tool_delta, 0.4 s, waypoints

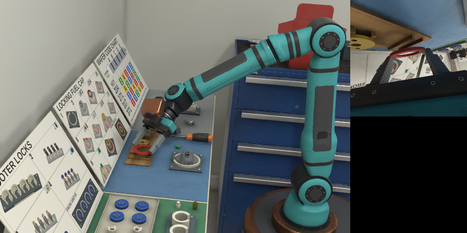R -65 780 1460, -51 59 -63, 77 0 -64, 69. Camera 1627, 2 41 91, 100 -5 0

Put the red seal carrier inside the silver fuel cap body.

R493569446520500515489
